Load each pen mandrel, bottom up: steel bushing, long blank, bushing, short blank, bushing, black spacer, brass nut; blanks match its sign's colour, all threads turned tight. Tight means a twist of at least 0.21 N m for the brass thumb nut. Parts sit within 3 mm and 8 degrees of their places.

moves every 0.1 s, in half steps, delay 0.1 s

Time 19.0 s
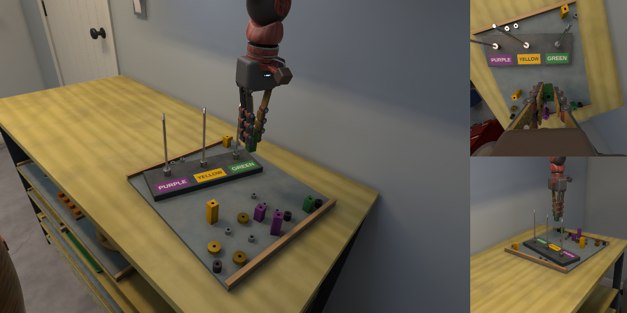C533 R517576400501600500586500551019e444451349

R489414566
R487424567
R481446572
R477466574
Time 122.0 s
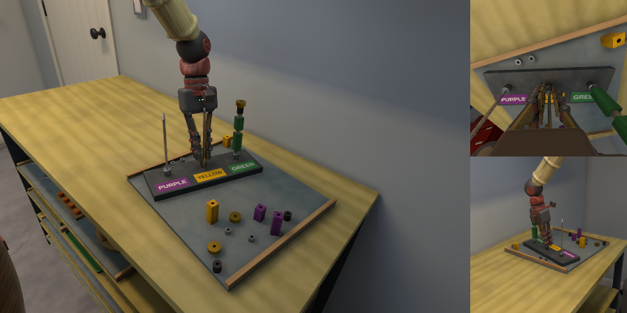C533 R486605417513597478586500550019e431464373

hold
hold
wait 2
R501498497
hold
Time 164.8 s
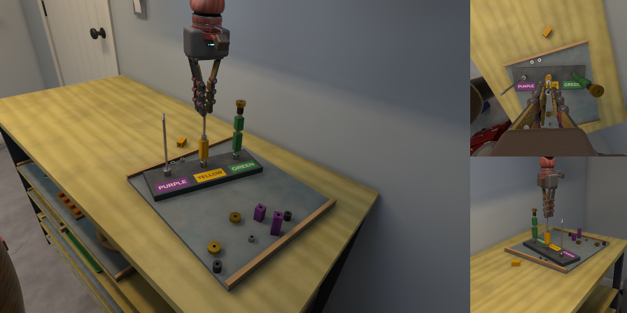C533 R487569415500600500586500550010e426441353

R499500503
hold
hold
hold
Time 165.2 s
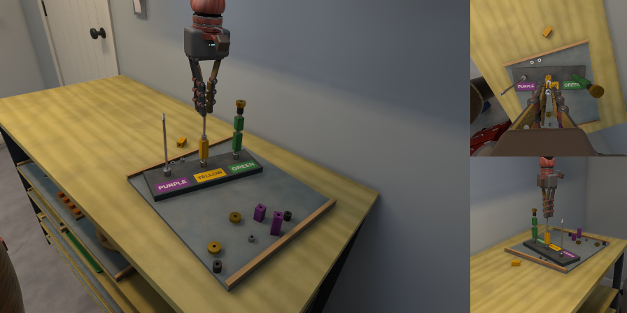C533 R487569415499600500586501550010e426442354

hold
R496506497
R497518495
R497524495
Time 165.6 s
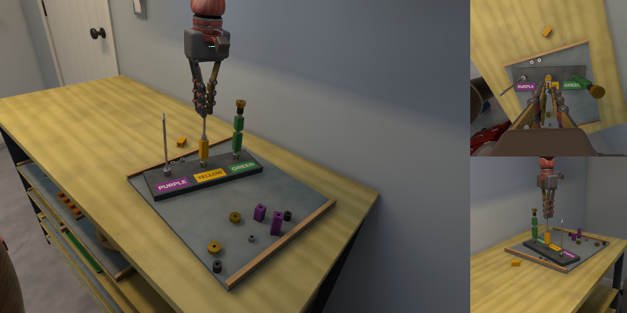C533 R487571415500600500586501550010e426442354

R498522497
R496514497
R496508497500500500512
hold
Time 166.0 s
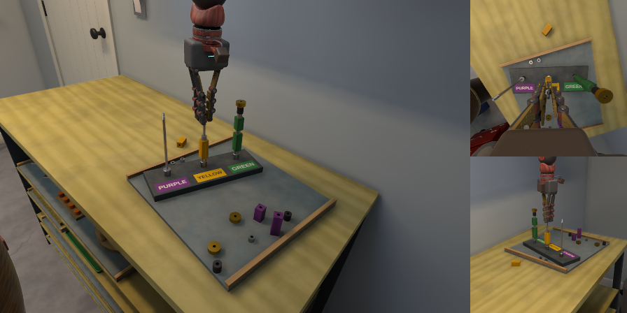C533 R487575415500600500586500550010e428444355

R498500497
hold
hold
hold
hold
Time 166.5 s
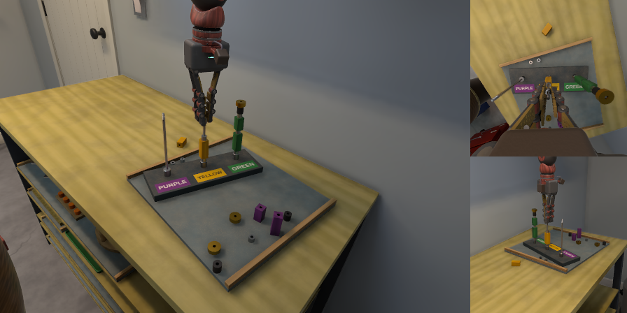C533 R487576415500600500586500550011e428444355

hold
hold
hold
hold
hold
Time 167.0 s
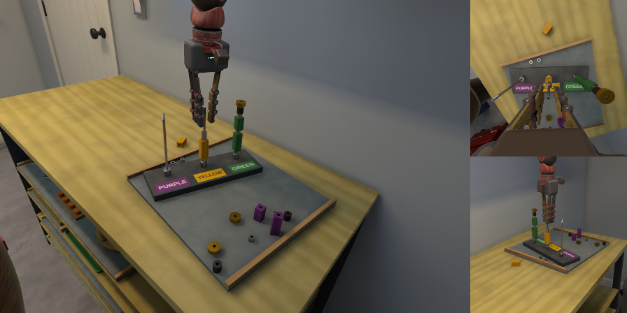C533 R487576415499600500586501550023e428444355

hold
R506494483
R518490463
R535490439
R548494425502498499504
R565512423500492500500
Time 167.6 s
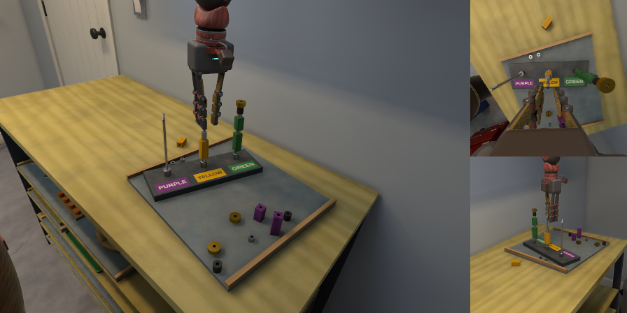C533 R491575409499600500586500550023e429443352

R579528429500488500500
R588540435499486498500
R591542441499484498500
R590540443499482498500
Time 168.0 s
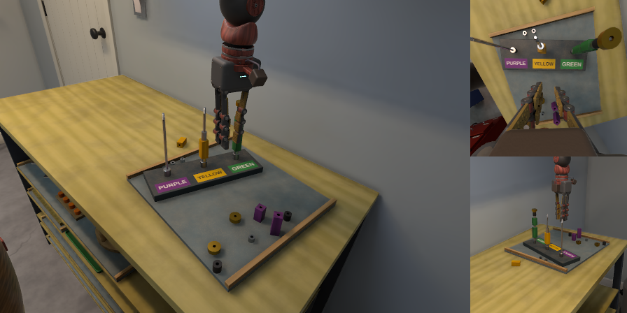C533 R507580394499600501583500556027e439447347

R590540443501482497500
R590540443501484497500
R588540444500486496500
R580544451500488496500
